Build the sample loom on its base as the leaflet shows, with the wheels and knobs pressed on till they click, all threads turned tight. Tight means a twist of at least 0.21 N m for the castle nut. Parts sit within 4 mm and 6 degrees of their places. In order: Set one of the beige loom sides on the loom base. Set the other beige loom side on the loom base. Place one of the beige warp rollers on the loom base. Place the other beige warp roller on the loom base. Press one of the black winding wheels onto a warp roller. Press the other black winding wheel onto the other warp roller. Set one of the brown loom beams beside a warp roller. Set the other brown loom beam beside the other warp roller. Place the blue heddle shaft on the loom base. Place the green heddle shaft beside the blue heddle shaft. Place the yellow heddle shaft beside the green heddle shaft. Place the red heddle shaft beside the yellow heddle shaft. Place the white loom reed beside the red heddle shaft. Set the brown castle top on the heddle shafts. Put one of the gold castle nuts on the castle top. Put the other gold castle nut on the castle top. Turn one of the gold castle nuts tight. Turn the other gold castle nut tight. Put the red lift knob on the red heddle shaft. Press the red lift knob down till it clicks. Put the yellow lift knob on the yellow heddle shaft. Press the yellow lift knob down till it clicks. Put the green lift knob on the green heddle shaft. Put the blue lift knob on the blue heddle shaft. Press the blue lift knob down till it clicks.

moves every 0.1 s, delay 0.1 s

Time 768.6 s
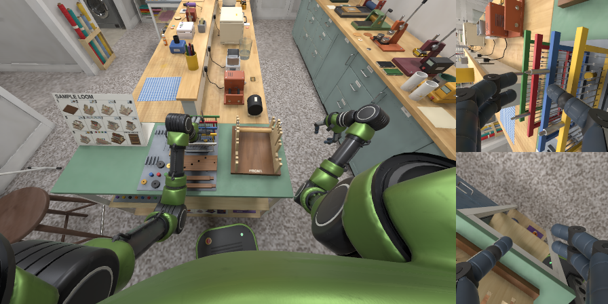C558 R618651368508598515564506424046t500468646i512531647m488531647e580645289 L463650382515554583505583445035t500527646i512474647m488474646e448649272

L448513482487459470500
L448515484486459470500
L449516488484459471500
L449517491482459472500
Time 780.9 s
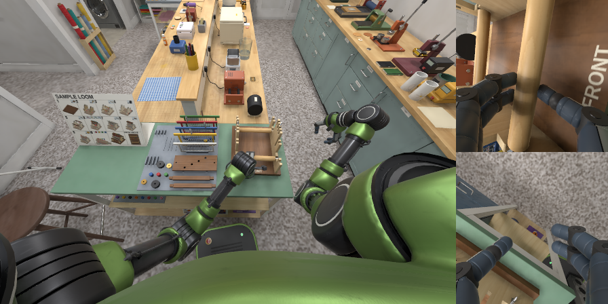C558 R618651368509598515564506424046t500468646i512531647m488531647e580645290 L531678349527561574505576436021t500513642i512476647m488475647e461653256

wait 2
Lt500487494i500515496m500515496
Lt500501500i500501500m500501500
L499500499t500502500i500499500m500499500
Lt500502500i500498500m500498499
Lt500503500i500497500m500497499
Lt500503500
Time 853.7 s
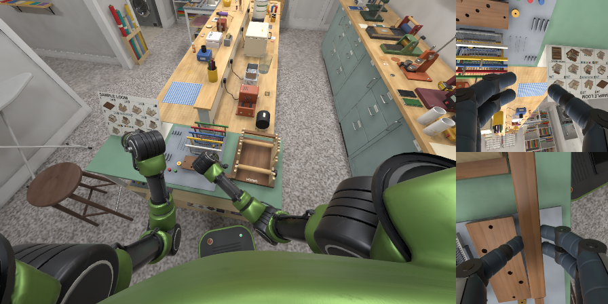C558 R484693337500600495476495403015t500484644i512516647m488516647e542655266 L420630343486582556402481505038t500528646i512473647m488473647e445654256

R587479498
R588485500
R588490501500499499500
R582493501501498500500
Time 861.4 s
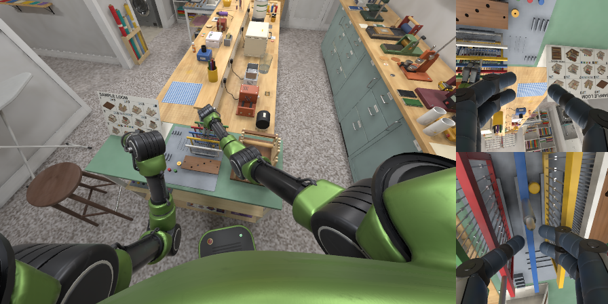C558 R467693404480598492483489402017t500482646i512516647m488516647e518625316 L420630343486582556402481505038t500528646i512473647m488473647e445654255

Ri500495500m500495500
Rt500506500i500495500m500495500
Rt500506500i500495500m500495500
Rt500506500i500495500m500495500
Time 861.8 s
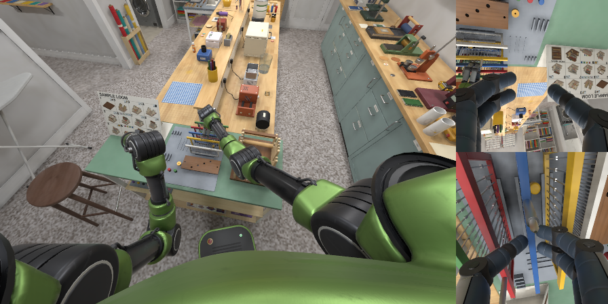C558 R467693404480598493483489402008t500487646i512512647m488512647e518625316 L420630343486582556402481505038t500528646i512473647m488473647e445654255

Rt500500499i500497500m500499500
Rt500512494i500490496m500490496
Rt500524486i500482490m500481490
Rt500532479i500475486m500474486
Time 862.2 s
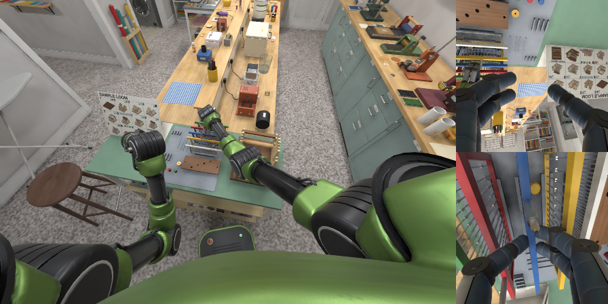C558 R467693404480598493483489402003t500490645i512510647m488510647e518625316 L420630343486582556402481505038t500528646i512473647m488473647e445654255

Rm500475486
Rt500530481
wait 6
R502485499
R504471499
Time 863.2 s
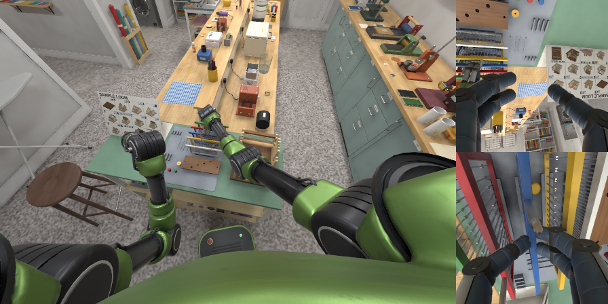C558 R467693404480598493483489402001t500491644i512509646m488510646e518625316 L420630343486582556402481505038t500528646i512473647m488473647e445654255

R511452498500501499500
R520439497499503499500
R531430495498503498500
R540426494497504499500t500529482i500475486
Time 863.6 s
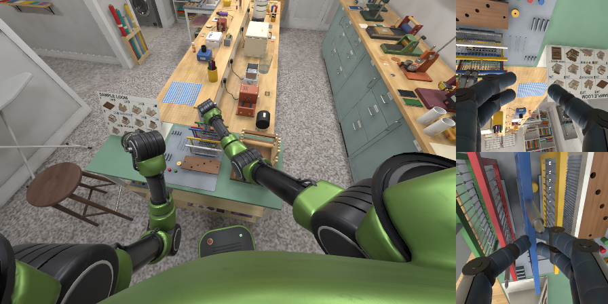C558 R470682404481598493481489402001t500491644i512509646m488510646e520627315 L420630343486582556402481505038t500528646i512473647m488473647e445654255

R548426492
R554429490498503500500
R561435487
R566441484
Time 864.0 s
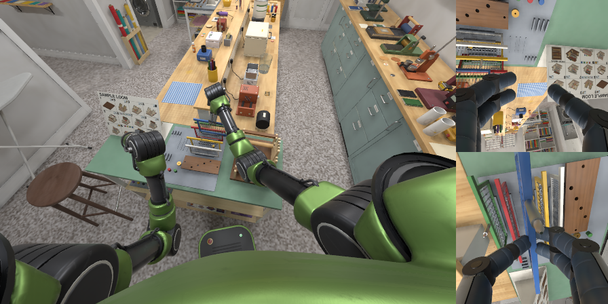C558 R480663402481598492478488403001t500491644i512509646m488510646e525629315 L420630343486582556402481505038t500528646i512473647m488473647e445654255

R574453481499501500500
R580465478
R584476476500500500500
R587485475500499500500
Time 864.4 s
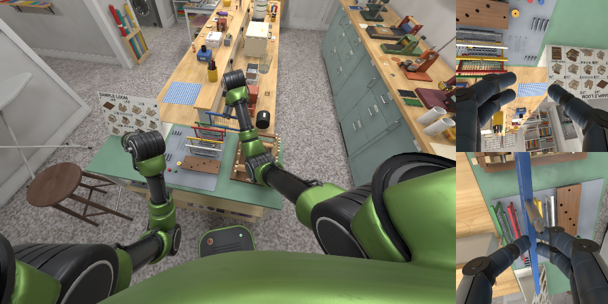C558 R503645397481598492476488404001t500491644i512509646m488510646e534632314 L420630343486582556402481505038t500528646i512473647m488473647e445654255

R588490475
R587494474500498499500
R581497475501497500500
R572499477
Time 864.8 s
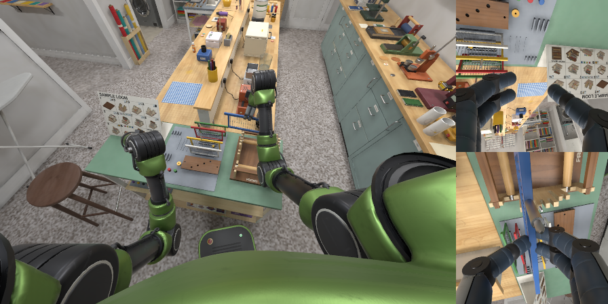C558 R529641390480598493477488403001t500491644i512509646m488510646e546638310 L420630343486582556402481505038t500528646i512473647m488473647e445654255

R553505482501497500500
R535510488501498500500
R517510493t500528483m500474486
hold
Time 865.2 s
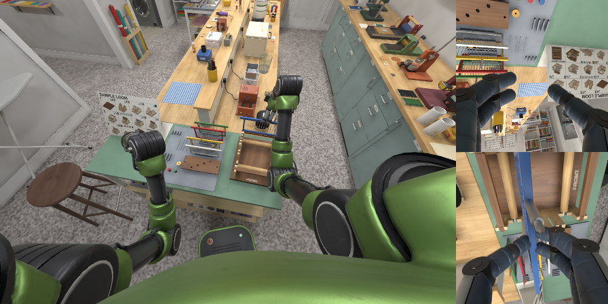C558 R548642385480598493480489403001t500491644i512509646m488510646e554641306 L420630343486582556402481505038t500528646i512473647m488473647e444654255

R502502498
hold
hold
hold
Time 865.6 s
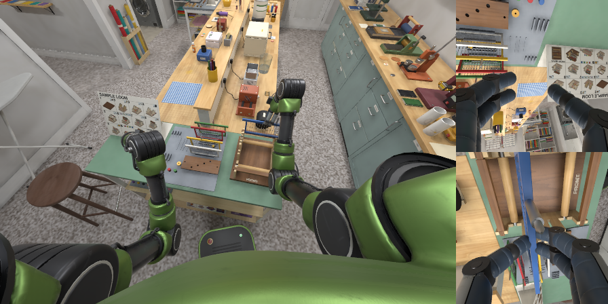C558 R550644384480598494481490402001t500491644i512509646m488510646e555642304 L420630343486582556402481505038t500528646i512473647m488473647e445654255

hold
hold
R499500498
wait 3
R501500497499500505500
R502502496498500510500
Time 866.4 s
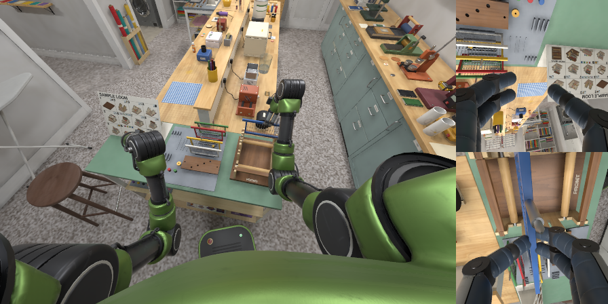C558 R550644384480598494481490402001t500491644i512509646m488510646e555643304 L420630343486582556402481505038t500528646i512473647m488473647e445654255

R503506496497501510500
R502509497498501508500
R504510498
R506509497500500502500
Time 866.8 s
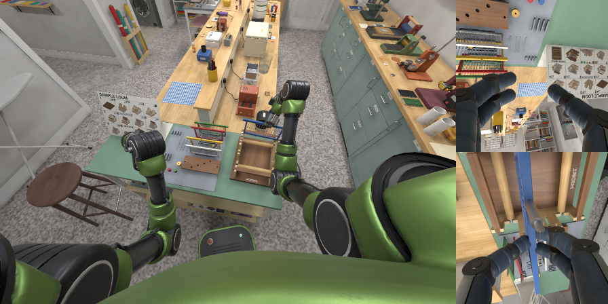C558 R550645383472596491481486403001t500491644i512509646m488510646e557643303 L420630343486582556402481505038t500528646i512473647m488473647e444654255

R505508497
R503508498
R500509499500500499500
R498511499500500498500
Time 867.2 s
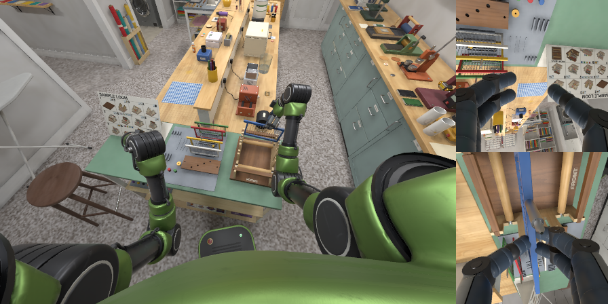C558 R552648383470595491481485403001t500491644i512509646m488510646e558644301 L420630343486582556402481505038t500528646i512473647m488473647e444654255

R495514500500500496500
R493517500499500495500
R492522501499500494500
R492528501499500494500t500527484i500474485m500474485
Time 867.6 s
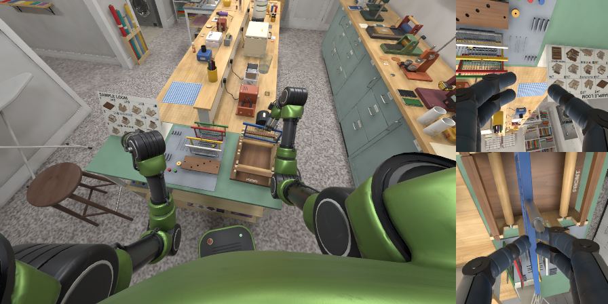C558 R551652383472596491481485403001t500491644i512509646m488510646e557645300 L420630343486582556402481505038t500528646i512473647m488473647e444654255

R495534502
R497538503500500497500
R499536503
R500531501
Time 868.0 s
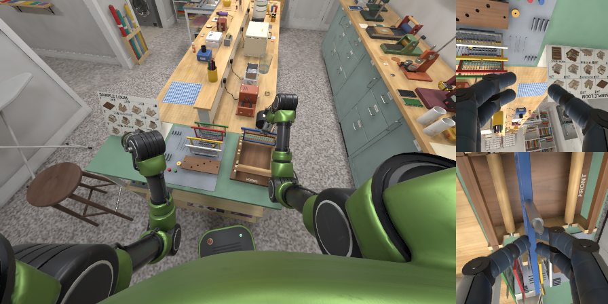C558 R549662384478597489480485403001t500491644i512509646m488510646e555646297 L420630343486582556402481505038t500528646i512473647m488473647e445654255

R500521499
hold
hold
R500500499
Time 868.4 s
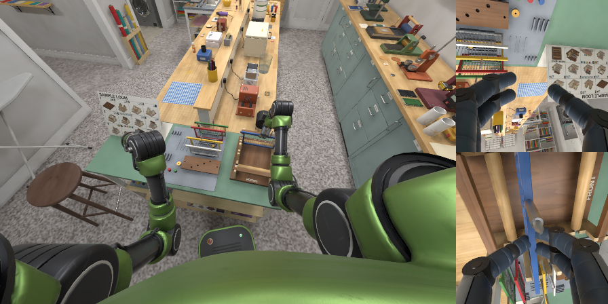C558 R549670385479597490480485403001t500491644i512509646m488509646e555648294 L420630343486582556402481505038t500528646i512473647m488473647e444654255

hold
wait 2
R501500500500500499500
R501504500
R500510499
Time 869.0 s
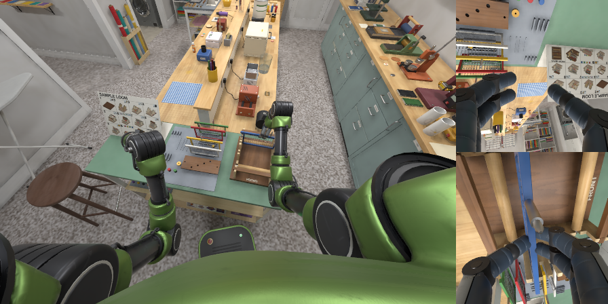C558 R549671385479597490480485403001t500491644i512509646m488509646e555648294 L420630343486582556402481505038t500528646i512473647m488473647e444654255

R500519499
R500526498
R500525498
R500519498
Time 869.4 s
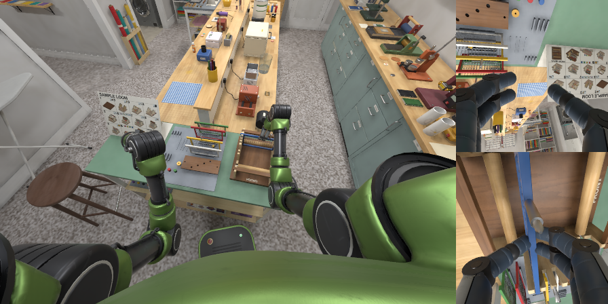C558 R549677385480597489480485403001t500491644i512509646m488509646e554648292 L420630343486582556402481505038t500528646i512473647m488473647e445654255

R500511499
hold
hold
hold
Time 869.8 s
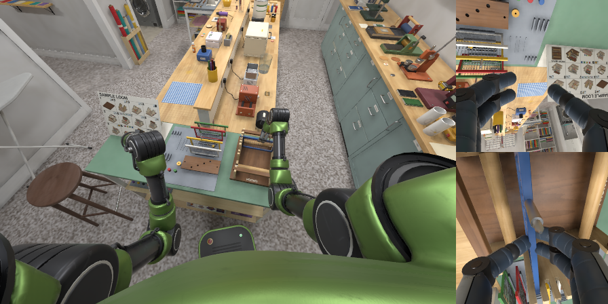C558 R549681385479597490480485403001t500491644i512509646m488509646e554649291 L420630343486582556402481505038t500528646i512473647m488473647e444654255

hold
Rt500514493i500486493m500486493
Rt500501500i500499500m500499500
Rt500499500i500501500m500501500
Rt500498500i500503500m500503500
Rt500498500
Ri500502500m500502500
Ri500501500m500501500
Ri500501500m500501500
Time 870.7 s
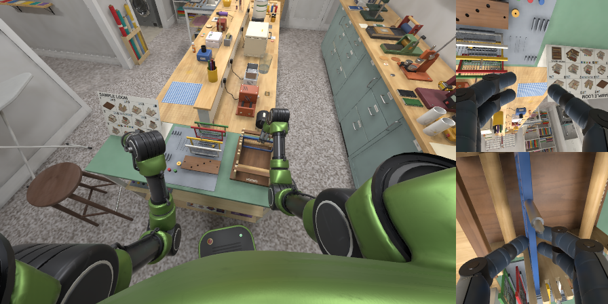C558 R549681385480597490480486403008t500487645i512513647m488513647e554649291 L420630343486582556402481505038t500528646i512473647m488473647e444654255

Rt500498500i500501500
Ri500501500m500501500
Ri500501500
Rt500499500
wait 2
R500486499t500491501i500509500m500509500
R500472499
R500455499
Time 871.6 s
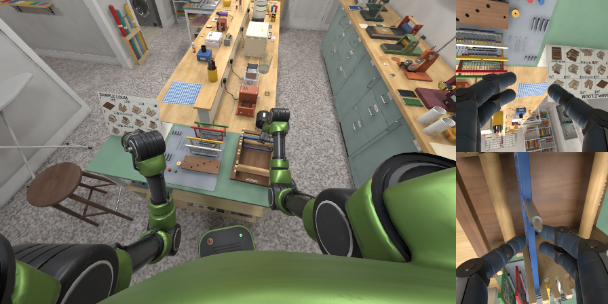C558 R549679385480597490480485403020t500481646i512518647m488518647e554649291 L420630343486582556402481505038t500528646i512473647m488473647e444654255

R500446499t500497500
R500446499
R500453498
R500468498
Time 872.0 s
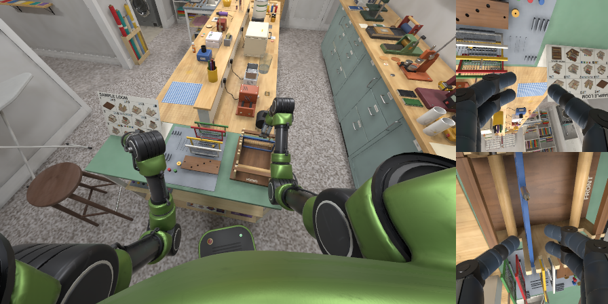C558 R549666385480597490480486403030t500476646i512523647m488523647e555647296 L420630343486582556402481505038t500528646i512473647m488473647e444654255

R500482498
hold
hold
hold
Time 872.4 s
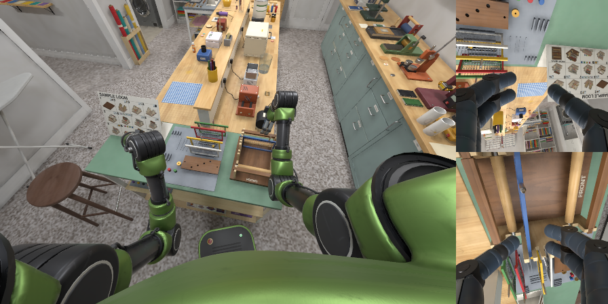C558 R549658385480597490480486403030t500476646i512523647m488523647e555645299 L420630343486582556402481505038t500528646i512473647m488473647e444654255

hold
B500501499
B501506493
B502515480
B503527464
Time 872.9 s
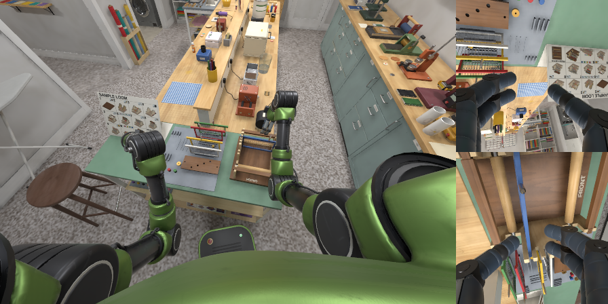C558 R549658385479597490480486403030t500476646i512523647m488523647e554645299 L419630343486582556402480505038t500528646i512473647m488473647e444654255

B504538451
B506547440
B507553431
B508556425
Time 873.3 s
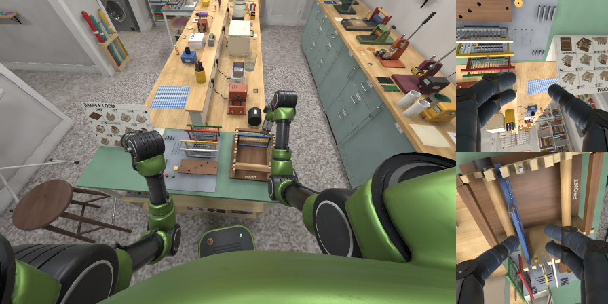C558 R548658385479597490480486403030t500476646i512523647m488523647e553645299 L419630343486582556402480505038t500528646i512473647m488473647e443654255

B509557424
B509556425
B508553429
B507547437
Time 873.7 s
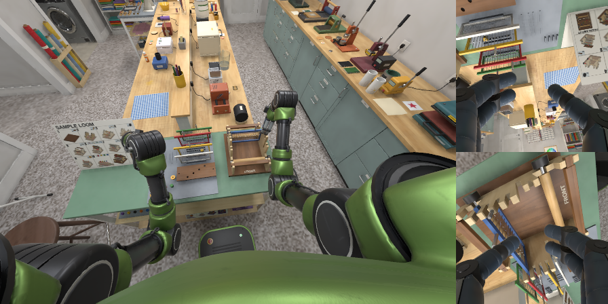C558 R549658385480597490480486403030t500476646i512523647m488523647e555645300 L420630343486582556402481505038t500528646i512473647m488473647e445654256

B506540448
B504530461
B502519475
hold
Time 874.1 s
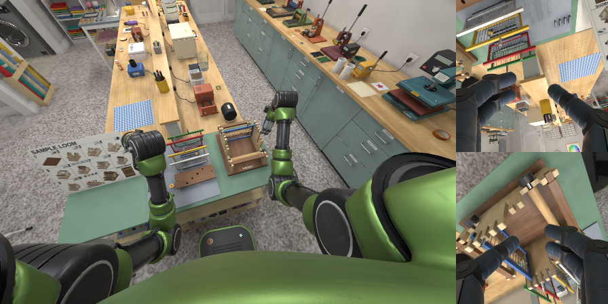C558 R550658385480597490480486403030t500476646i512523647m488523647e556645299 L420631343487582556402481505038t500528646i512473647m488473647e446654256

hold
hold
hold
hold
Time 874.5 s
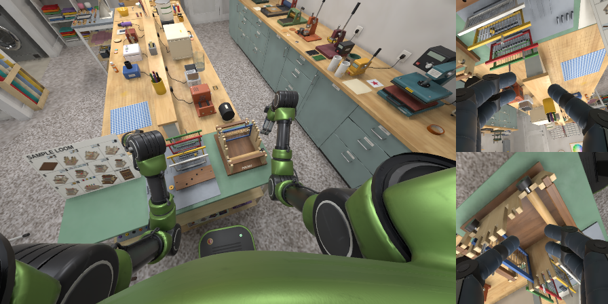C558 R550658385480597490480486403030t500476646i512523647m488523647e555645299 L420630343486582556402481505038t500528646i512473647m488473647e445654255

hold
L499507509497505500500t500495500i500505500m500506500
L502515521493510501500i500510500
L506526537489516501500t500494500i500505500m500506500
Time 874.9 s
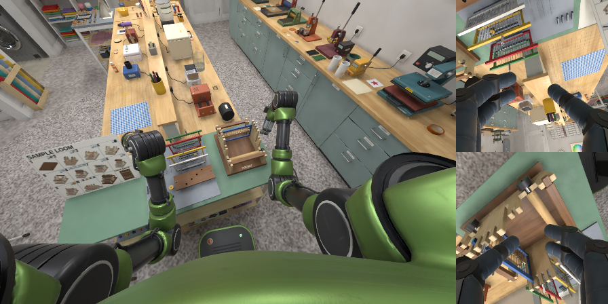C558 R549658385480597490480486403030t500476646i512523647m488523647e555645299 L420631343487582555402481505036t500527646i512474647m488474647e445654256

L508535549486521502500t500494500i500505500m500506500
L509542558484526501500t500495500i500504500m500505500
L508546563483529501500t500492497i500507498m500506498
L508549564483531500500t500498500i500502500m500502500
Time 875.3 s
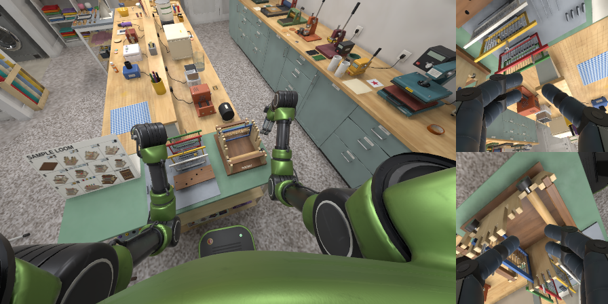C558 R549658385480597490480486403030t500476646i512523647m488523647e554645299 L422640356495589545405481527021t500520646i512481647m488481647e443652263

L508550565484532500500
L509551564485532499500
L510551564485532498500
L510553563486533497500
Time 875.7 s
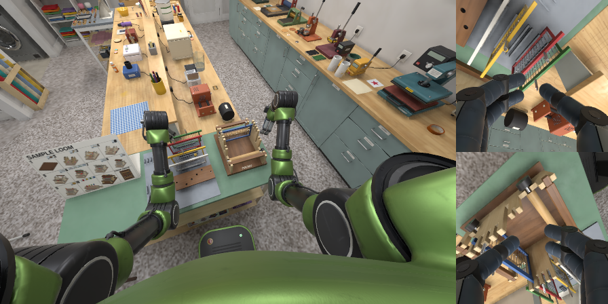C558 R549658385480597490480486403030t500476646i512523647m488523647e555645299 L425656376507596527420489559017t500518646i512484647m488483647e441647275

L510554561487534497500
L509553555489533496500
L508551546491531496500
L506544531493524496500
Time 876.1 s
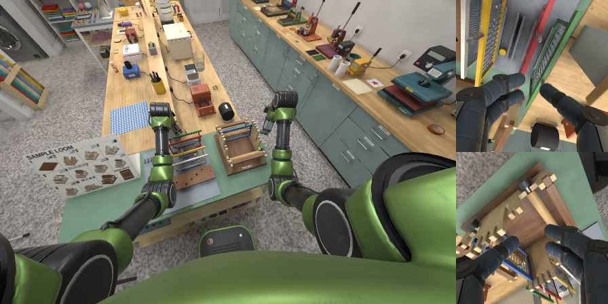C558 R549658385480597490480486403030t500476646i512523647m488523647e555645299 L428670392515598510441501581017t500518646i512483647m488483647e438638292

L504537518496517497500
L502524508
hold
hold
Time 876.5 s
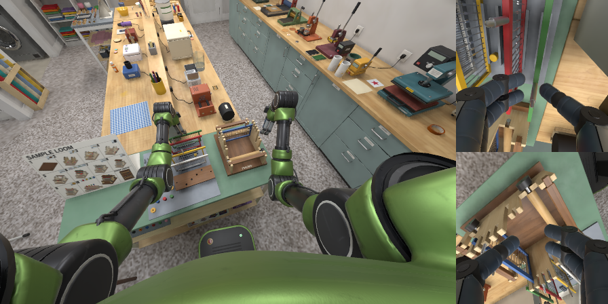C559 R549658384480597490480486403030t500476646i512523647m488523647e555645298 L430685402520598496464511593017t500517646i512483647m488483647e436629301

hold
hold
hold
L498507499499500500500
L497515499499501501500
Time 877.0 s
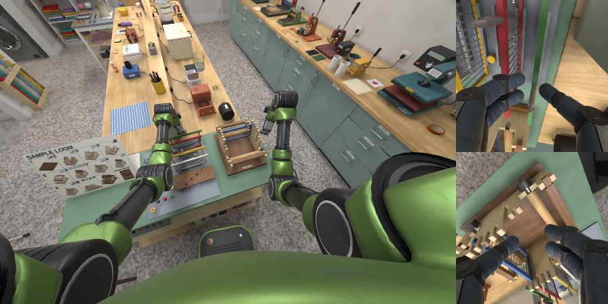C558 R549658385480597490480486403030t500476646i512523647m488523647e555645299 L430686403520598497466510593017t500517646i512483647m488483647e436629302

L497520499t500501500
L498521500
L499515500
Lt500501500
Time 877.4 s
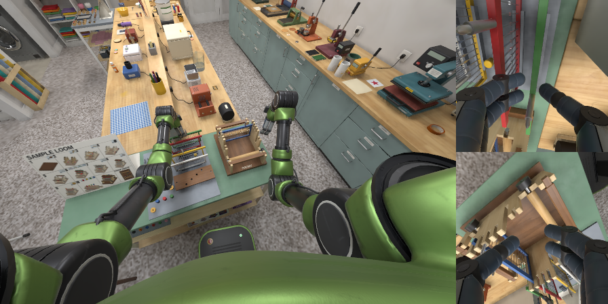C558 R549658385479597490480486403030t500476646i512523647m488523647e555645299 L429691403519598496466510594017t500517646i512483647m488483647e436628303

hold
L500500498t500496500i500504500m500505500
Lt500495500i500505500m500506500
Lt500495500i500505500m500506500
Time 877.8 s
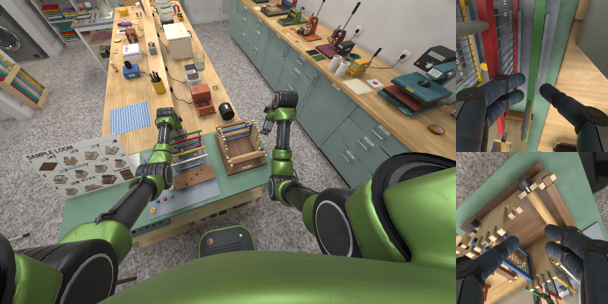C558 R549658384480597490480486403030t500476646i512523647m488523647e555645298 L429694403519598496466510594017t500518646i512484647m488483647e436628303

Lt500495500i500505500m500506500
Lt500495500i500505500m500506500
Lt500499500i500505500m500501500
Lt500494497i500505498m500506497
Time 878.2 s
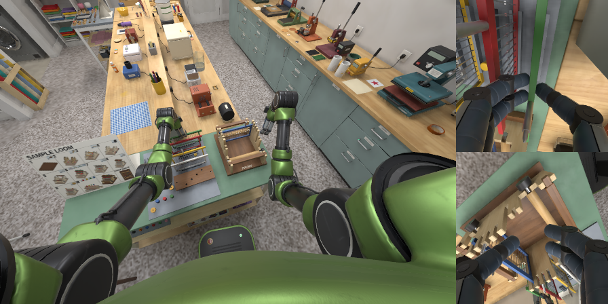C558 R549658384480597490480486403030t500476646i512523647m488523647e555645298 L429694403519598496466510594006t500512646i512489647m488490647e436628303

Lt500481490i500513493m500515492
Lt500471482i500521488m500524487
Lt500469480i500524487m500526486
Li500524487
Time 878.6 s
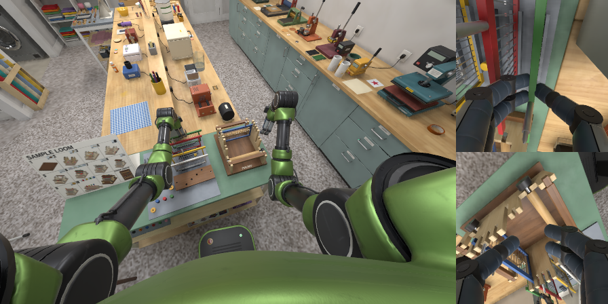C558 R549658384480597490480486403030t500476646i512523647m488523647e555645298 L429694403519598496466511594002t500510644i512491646m488491646e436628303

Lt500471482
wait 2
L500486499
L502472499
L511454499500501499500
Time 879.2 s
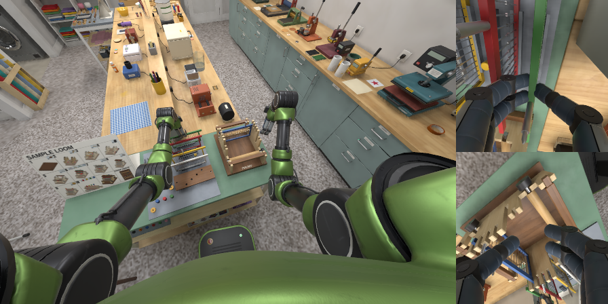C558 R549658384480597490480486403030t500476646i512523647m488523647e555645298 L429692403519598496466511594001t500510644i512491646m488491646e436628303

L522442498500503499500
L536434498500504499500
L547432497499505499500
L556434496499505499500
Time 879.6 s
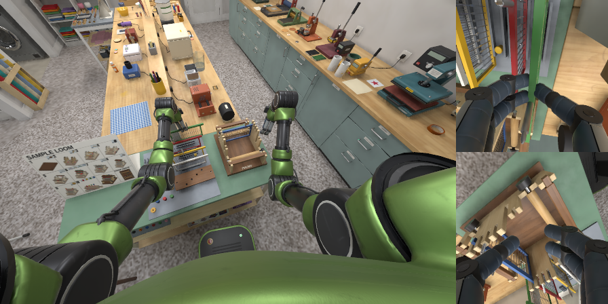C558 R550658384480597490480486403030t500476646i512523647m488523647e555645298 L436676403520598496469510594001t500510644i512491646m488491646e438628302

L563437495499504499500
L568443494499503499500
L571447494
L575453495500502499500
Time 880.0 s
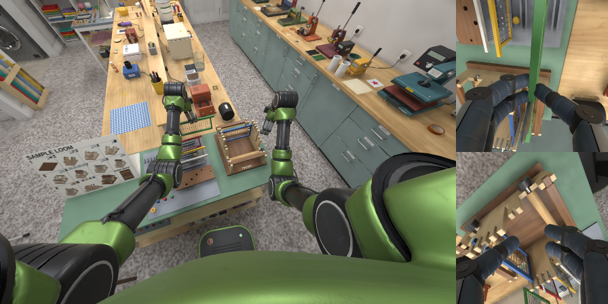C558 R549658384480597490480485403030t500476646i512523647m488523647e555645298 L455657402520598494473511596001t500510644i512491646m488491646e445626305

L578458495
L582465495
L584471494
L586477494
